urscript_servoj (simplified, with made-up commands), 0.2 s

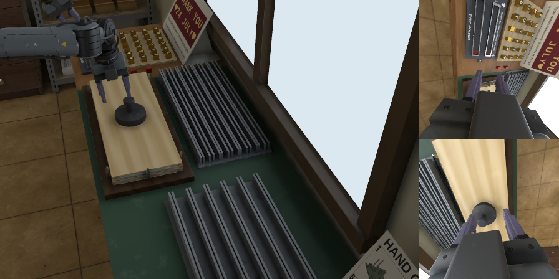R joints -9 12 -4 97 -52 -76 148, 358 -227 197, 9 0 -100, -100 0 -9, 62. L joints -39 7 -2 112 -2 -44 98, 289 259 199, 48 0 -88, 88 0 48, 34. Torso joints 757. Base. Camera 259 -1462 1021, 23 74 -64, 95 -30 0
right: servoj([-0.1585, 0.2083, -0.0785, 1.6882, -0.9000, -1.3350, 2.5835])
right: rq_move(86)
left: servoj([-0.6770, 0.1137, -0.0268, 1.9564, -0.0302, -0.7766, 1.7084])
left: rq_move(164)
set_torso([0.757])
set_base([0.000, 0.000, 0.0000])

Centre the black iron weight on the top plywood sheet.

right: servoj([-0.2717, 0.2573, 0.0003, 1.8017, -0.9194, -1.2700, 2.5673])
left: servoj([-0.6761, 0.1140, -0.0269, 1.9566, -0.0285, -0.7768, 1.7073])
set_base([0.000, 0.000, 0.0001])
